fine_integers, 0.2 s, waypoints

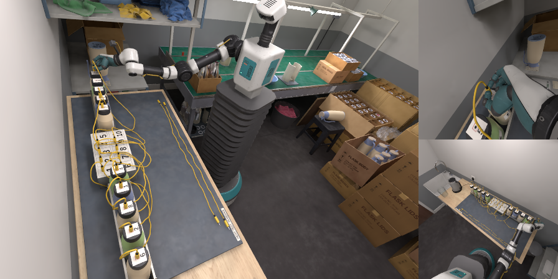R 686 -565 224, 81 -12 -58, -14 -99 0, 1, tips 17 36 106, 19 59 107, 7 45 63, -10 43 56, -22 42 51. Base. Camera 1122 546 870, -62 -39 -68, -68 71 21
68646,-56456,22365,27267,-1927,14062,92,1703,3604,10582,1852,5858,10687,669,4534,6257,-1000,4283,5574,-2198,4182,5088,0,0,0

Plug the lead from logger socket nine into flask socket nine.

68643,-56420,22125,27162,-1749,13829,0,1803,4704,10082,2037,4862,10096,669,4532,6341,-991,4239,5569,-2145,4145,5086,5,-3,-2
